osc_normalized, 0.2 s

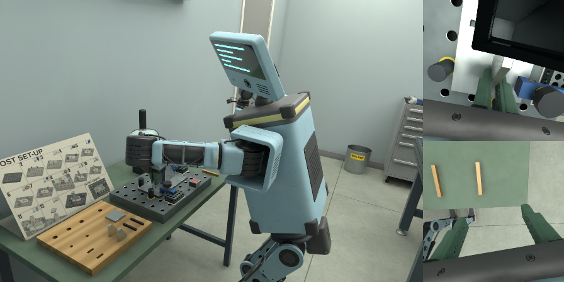R 343 -435 205, 14 2 -99, 13 -99 0, 79. L 505 118 59, 0 -19 -98, -100 3 0, 8. Base. Camera -217 1086 719, 40 -85 -35, -89 -45 6

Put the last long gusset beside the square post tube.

[0.000, 0.000, 0.000, 0.000, 0.000, 0.000, -0.43, 0.002, -0.002, -0.029, 0.000, 0.000, 0.000, 1.00, 0.000, 0.000, 0.000]
